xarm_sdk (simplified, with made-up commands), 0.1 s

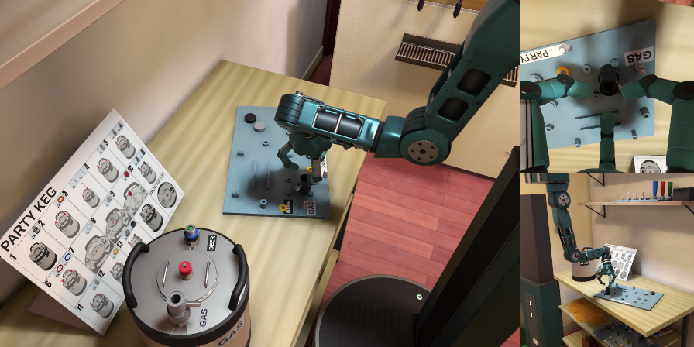R 361 -112 881, 0 1 -100, 55 83 1, 39, tips 0 -28 136, 24 14 136, -24 14 136. Base. Camera 321 665 1705, 14 -67 -73, -98 -20 0
arm.set_servo_cartesian([361.2, -112.0, 881.1, 179.7, -0.1, 146.4])
arm.set_gripper_position(223)
arm.move_thumb(0.0, -28.0, 136.2)
arm.move_index(23.7, 13.7, 136.4)
arm.move_middle(-24.0, 13.8, 136.4)
base.move(0.0, 0.0, 0.0)

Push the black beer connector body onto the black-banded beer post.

arm.set_servo_cartesian([361.1, -111.6, 876.7, 180.0, -0.1, 145.4])
arm.set_gripper_position(224)
arm.move_thumb(0.0, -27.2, 135.7)
arm.move_index(23.8, 13.5, 136.6)
arm.move_middle(-24.1, 13.8, 136.5)
base.move(0.1, 0.0, 0.0)
